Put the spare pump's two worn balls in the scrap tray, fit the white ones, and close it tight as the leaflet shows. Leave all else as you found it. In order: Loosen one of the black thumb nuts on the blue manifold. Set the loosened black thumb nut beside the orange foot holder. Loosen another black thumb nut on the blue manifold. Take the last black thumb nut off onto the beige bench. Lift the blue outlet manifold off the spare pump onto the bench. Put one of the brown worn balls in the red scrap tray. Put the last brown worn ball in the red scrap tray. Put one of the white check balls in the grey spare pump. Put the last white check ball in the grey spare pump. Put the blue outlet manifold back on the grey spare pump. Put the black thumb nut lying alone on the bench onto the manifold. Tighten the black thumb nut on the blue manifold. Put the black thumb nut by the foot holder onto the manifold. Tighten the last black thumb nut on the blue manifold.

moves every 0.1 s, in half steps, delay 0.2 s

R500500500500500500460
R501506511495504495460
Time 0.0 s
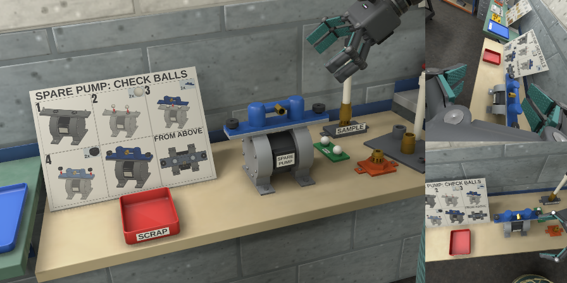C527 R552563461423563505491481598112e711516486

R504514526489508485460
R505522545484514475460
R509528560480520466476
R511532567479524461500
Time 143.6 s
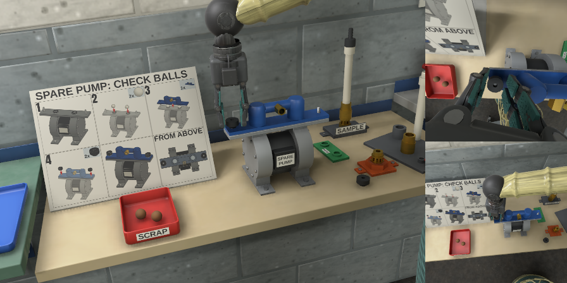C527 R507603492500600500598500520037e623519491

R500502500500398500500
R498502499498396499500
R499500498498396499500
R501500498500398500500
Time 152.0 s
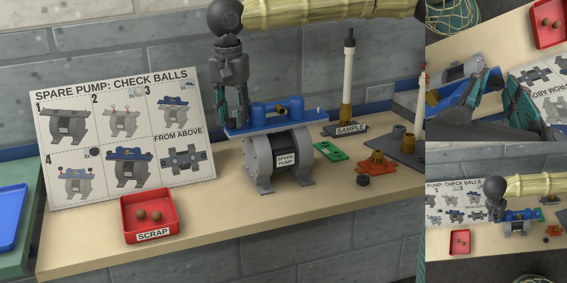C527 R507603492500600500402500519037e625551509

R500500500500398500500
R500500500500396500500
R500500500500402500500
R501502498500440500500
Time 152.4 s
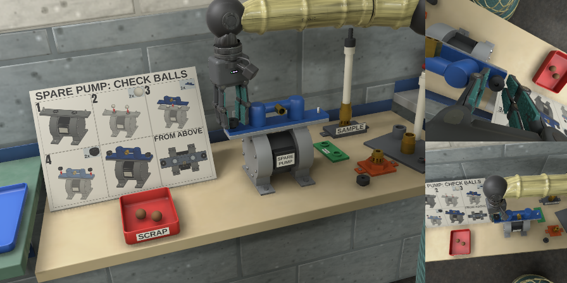C527 R507603492499600500417500445036e624557511

R499500498500480500500
hold
R500498500
hold
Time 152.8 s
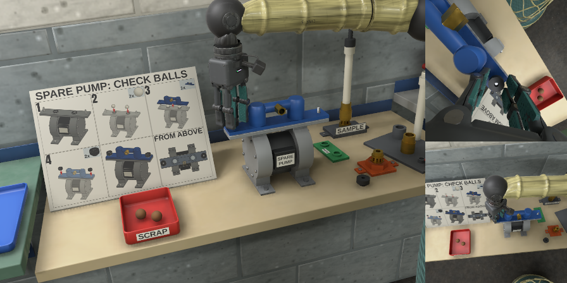C527 R507604492500600500435500424037e624559511

hold
R500500500500500500482
hold
hold
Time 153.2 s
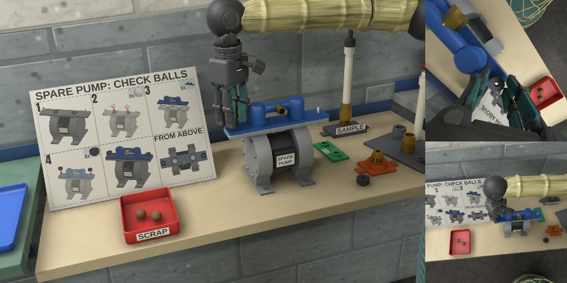C527 R507603492500600500434500425035e624559511

hold
R500500500500524500500
R500500500501564498500
R500500500501594498500
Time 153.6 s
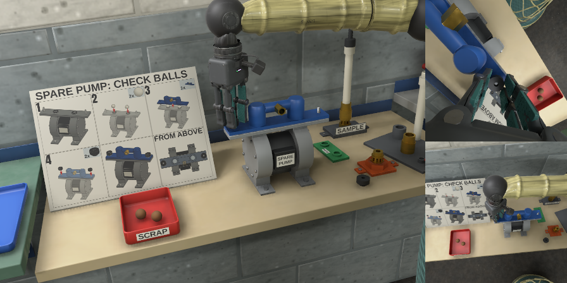C527 R507604492500600500429500429028e624558511

R500500500501604498500
R500500500501604498500e500476492
R500500500501602498500
R500500500501602498500
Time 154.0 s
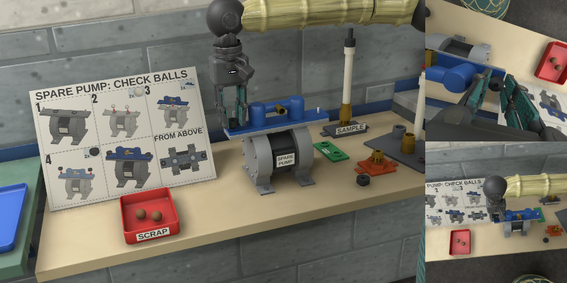C527 R507604492499600500400499496028e625553510

R500500500501604498500
R500502500501604498500
R500502500501604498500
R500502500501604498500
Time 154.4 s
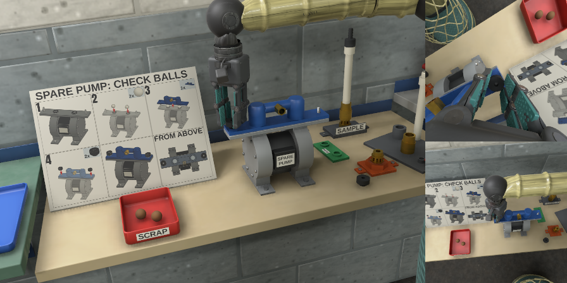C527 R507603492499600500426499567028e626546507

R500502500501604498500
R500502500501604498500
R500502500501604498500
R500502500501602498500
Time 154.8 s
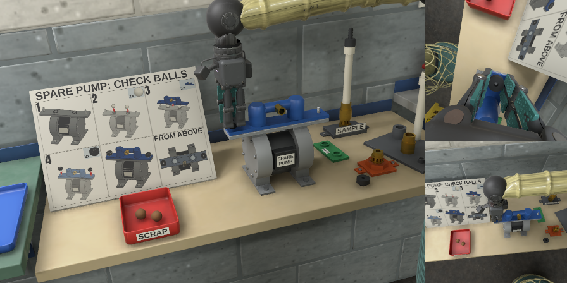C527 R507603491499600500495500600028e625537503

R500502500501602498500
R500502500501604498500
R500502500501604498500
R502502501501604498500
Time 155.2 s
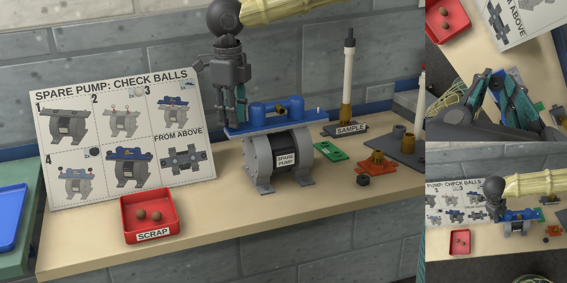C527 R507603491500600500567500574028e624528497

R502502501501604498500
R502502501501604498500
R502502501501604498500
R502502501501604498500
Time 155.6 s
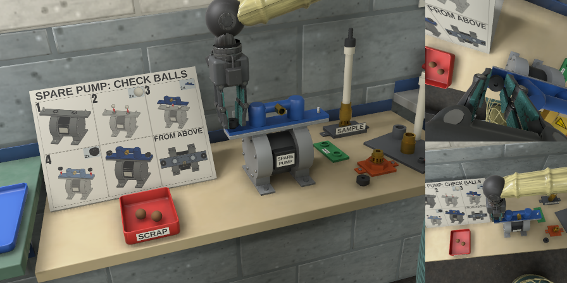C527 R507603491499600500600501505028e623518490

R501502502501604498500
R501502502501602496500
R501502502501602496500
R501502502503580497500
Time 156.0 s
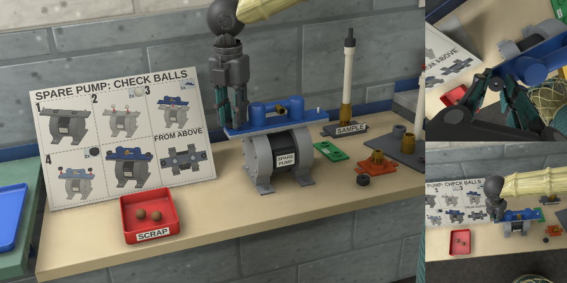C527 R507603491499600499575500433028e620509480

R501502502503540497500
R501502502501510498500
hold
hold
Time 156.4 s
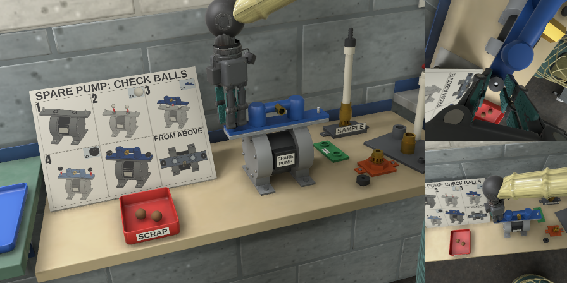C527 R507603491500600500545500411028e617504474

R501502502500498500510
R501502502500498500508
hold
hold
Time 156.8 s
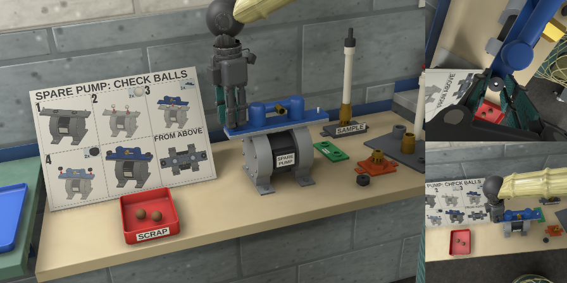C527 R507604492500600500545500411038e617504474

R501498498500476500500
R500500500500436500500
R501500502500406500500
R500500500500396500500e516542548
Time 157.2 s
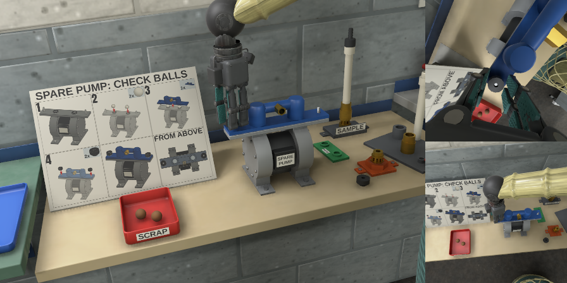C527 R507604492500600500564500423036e619507478

R501500498500396500500
R499500498500396500500
R499500502498398499500
R500500500498398499500
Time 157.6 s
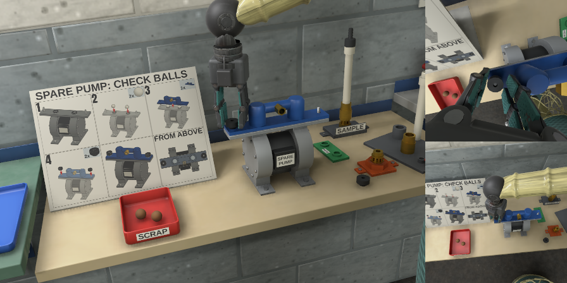C527 R507604492500600500600500491036e622516488

R501500498500396500500
R501500498500396500500
R500502500500398500500
R498502499498398499500
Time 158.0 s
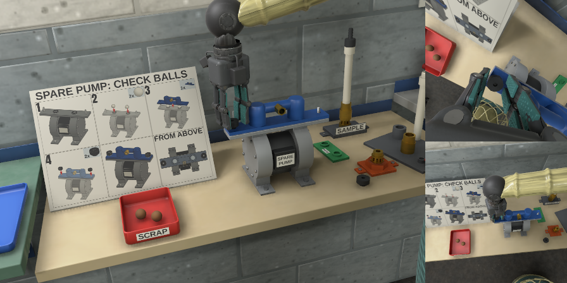C527 R507603492500600500577500564036e624527497

R499500498498396499500
R500500500499396502500
R500500500499396502500
R500500500500398500500
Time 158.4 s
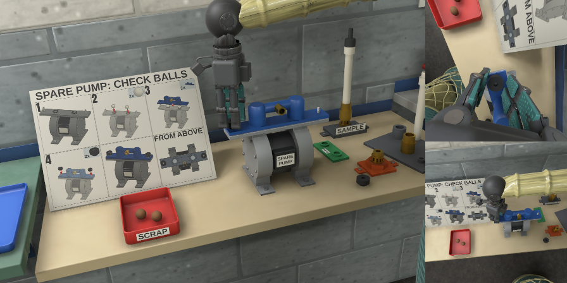C527 R507604492500600500509500600036e625537503

R499500498500398500500
R499500498500396500500
R500500500500396500500
R500500500500398500500
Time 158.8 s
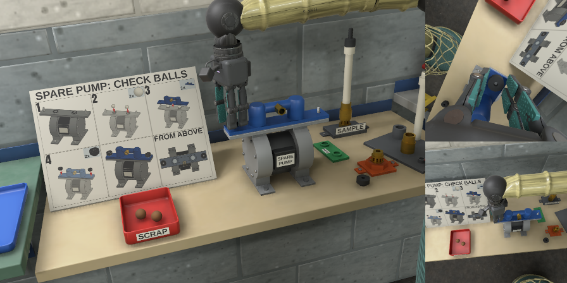C527 R507604492500600500436500577036e625545507

R501500498500396500500
R501500498500396500500
R500502500500398500500
R498500499500396500500
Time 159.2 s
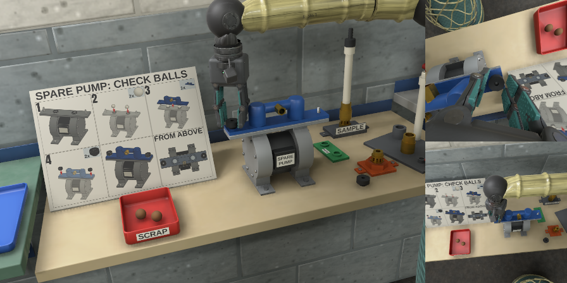C527 R507604492500600500400500510036e625552510

R501500498501396498500
R500500500500396500500
R500500500500420500500
R500500500500462500500
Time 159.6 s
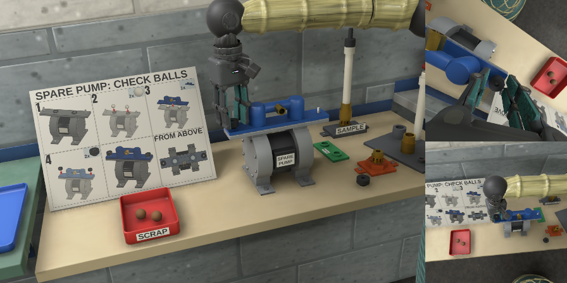C527 R507604492500600500423500437036e624558511

hold
hold
hold
R500500500500500500482
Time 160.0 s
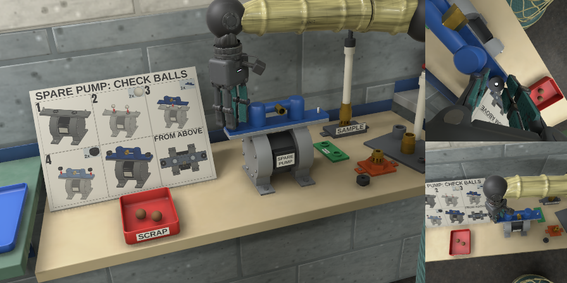C527 R507604492500600500435500424036e624560511

hold
hold
hold
R500500500500524500500
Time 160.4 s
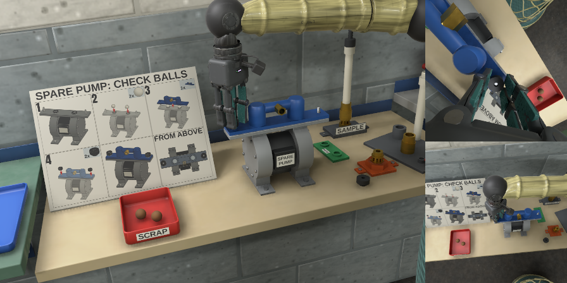C527 R507604492500600500435500424028e624560511

R500500500500564500500
R500500500500592500500
R500500500501602498500
R500500500501602498500e500476492
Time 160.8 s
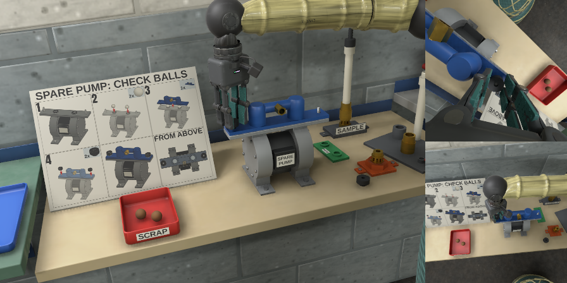C527 R507604492500600500410500457028e624556511

R500500500501602498500
R500500500501602498500
R500500500502604499500
R500500500502608499500
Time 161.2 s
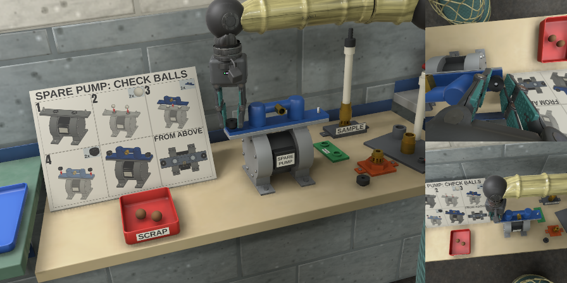C527 R507604492500600499405500532028e625550509

R500500500501608498500
R500500500501606498500
R500500500501606498500
R500500500501608498500
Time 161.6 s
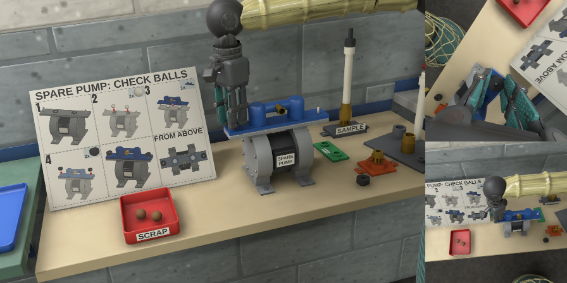C527 R507604491500600500457500590028e625542505

R500500500501608498500
R502500501501606498500
R502500501500606500500
R502500501502608499500
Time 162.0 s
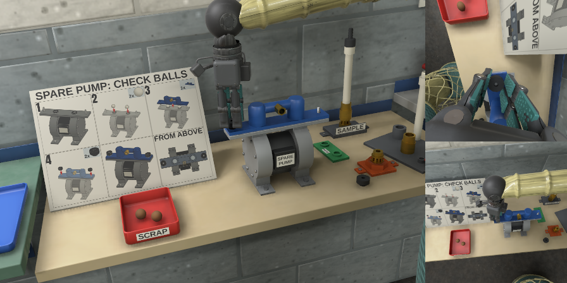C527 R507604491500600500536500593028e625533501

R500502500502608499500
R500502500502606499500
R502502501502606499500
R502502501501608498500
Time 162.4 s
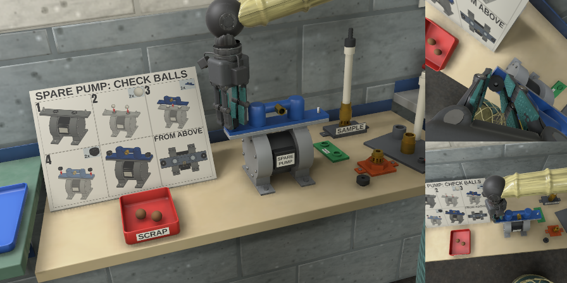C527 R507604491499600499592501538028e624523494

R502502501501608498500
R502502501503604497500
R502502501503594497500
R501502502501584498500
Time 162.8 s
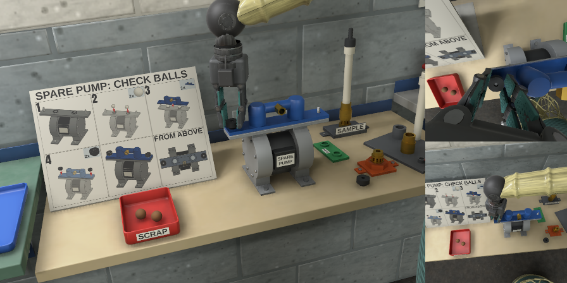C527 R507604491499600500592501460028e621513485

R501502502501572498500
R501502502501558498500
R501500502502546499500
R501500502502536499500
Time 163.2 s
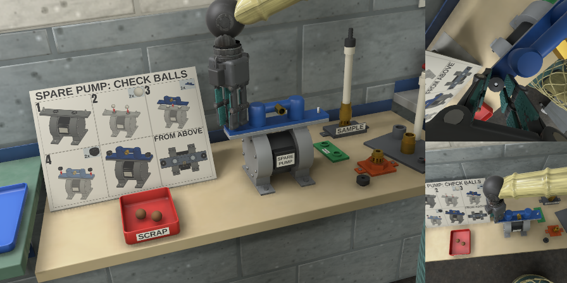C527 R507604491500600499559500420028e618507477

hold
R501500502500508500500
hold
hold
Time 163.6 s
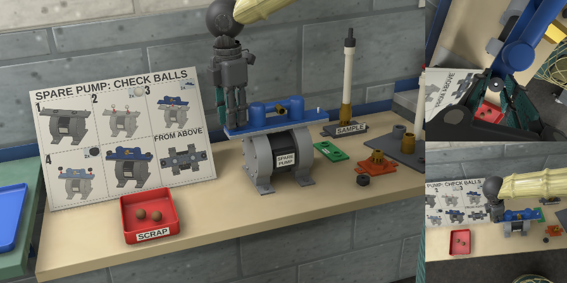C527 R507604491500600500547500412029e617505475

R501500502500504500510
R501500502500502500508
hold
hold
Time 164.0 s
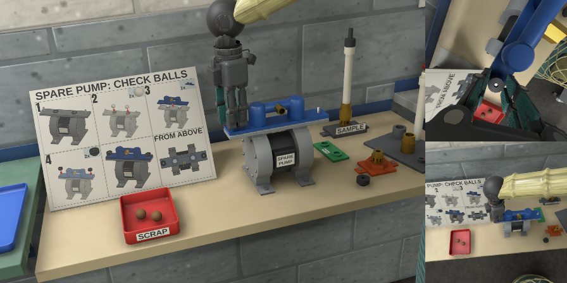C527 R507604492500600500546500411037e617505475

R499492498
R500472500
R501450498500498500513
R498440493500492500500
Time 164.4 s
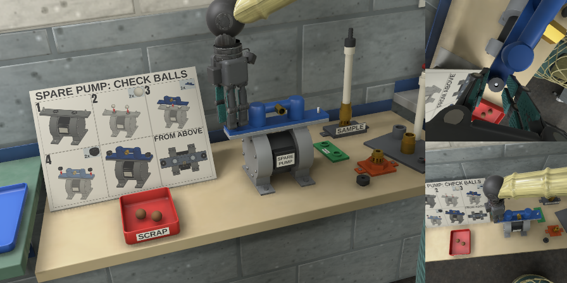C527 R507601492500600500546500411037e618504474

R499444487500482500500
R508462484501472498500
R528480478501460498500
R555492473500442500500
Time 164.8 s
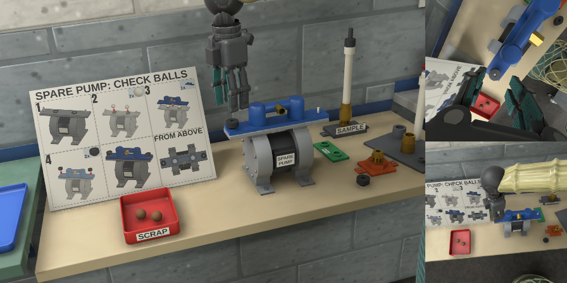C527 R507590489500600500557500418050e621501473

R576498468498426499500
R591500468498418499500
R595506467498414499500
R597512469498414499500
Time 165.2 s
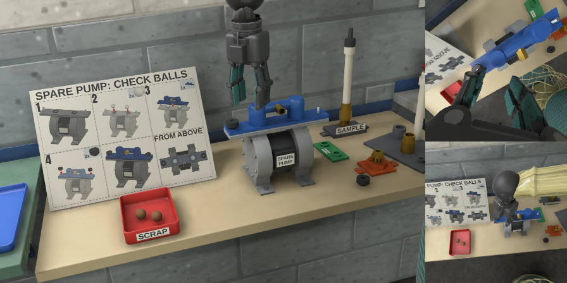C527 R523589483500600501590500457050e638501480

R596518473498414499500
R590526480498414499500
R585536485499414498500
R579546490499414498500
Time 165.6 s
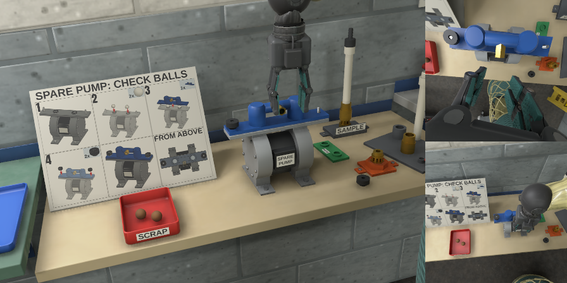C527 R543593477499600501598501520050e659508490

R574554494499414498500
R570560500498414499500e561576551
R567566503498416499500e560580549
R564572506499416498500e555578541
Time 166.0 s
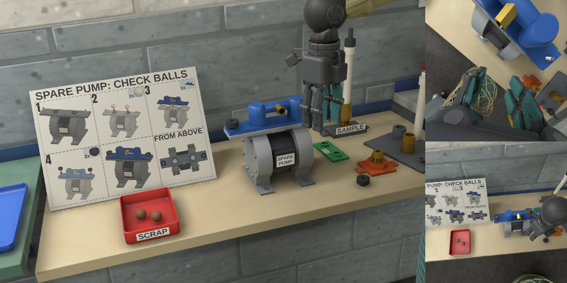C527 R560605476499600500565500576050e674522501

R562576510501414498500e552578536
R559580513500414500500
R556580515498418499500
R550576513498424499500
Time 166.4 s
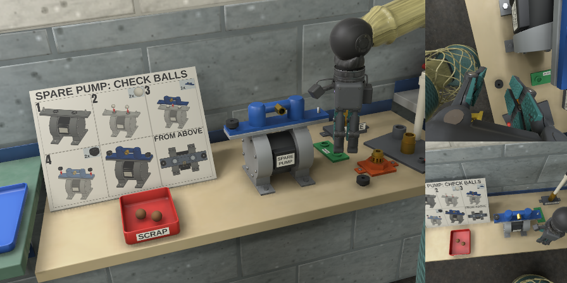C527 R573621478500600500506500600050e686539509

R541566511500434500500
R529548508502452501500
R519528505500472500500e517528505
R508512502501486498500e507516504
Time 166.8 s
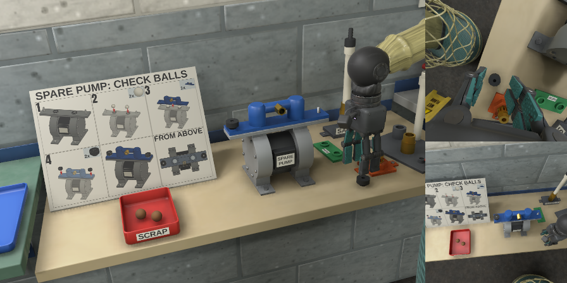C527 R582636481499600500459500591050e695552513

R502504501
hold
hold
hold
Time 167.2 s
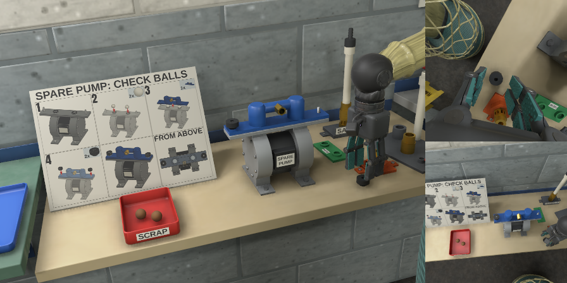C527 R584637481500600500453500588050e696554513

R500514500
R501528498
R501532498
R500524500
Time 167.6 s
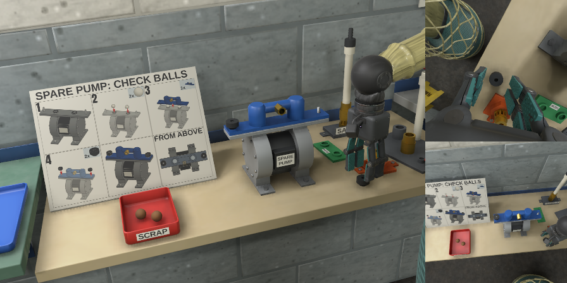C527 R584640481500600500453500588050e695555514

R500514500
hold
hold
R499498498499500502469
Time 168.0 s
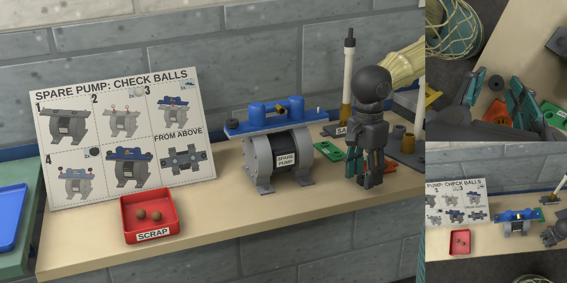C527 R584644481500600500453500588050e694557514

hold
R500500500500500500500
hold
hold
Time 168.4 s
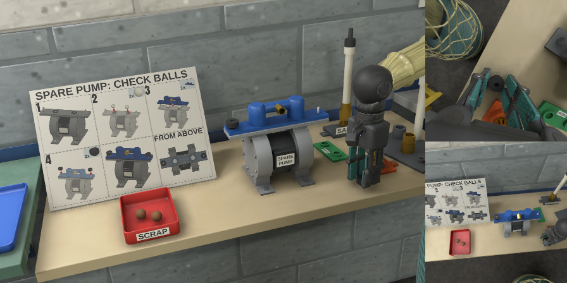C527 R584644481500600500453500588028e695557514

hold
R500476500500498500500
R498450501500492500500
R492430506500468500500e507474489
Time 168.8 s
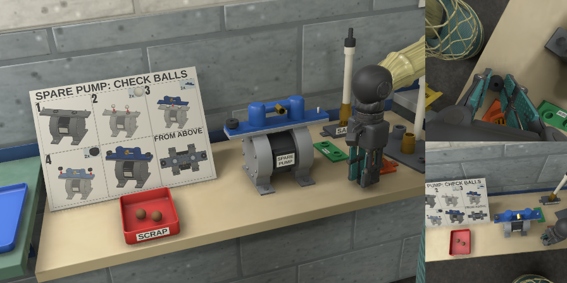C527 R584642481500600500453500588028e695556514

R487424511500442500500e504482493
R484424514500426500500e499488496
R484428514500416500500e494494498
R481432516500414500500e492496500
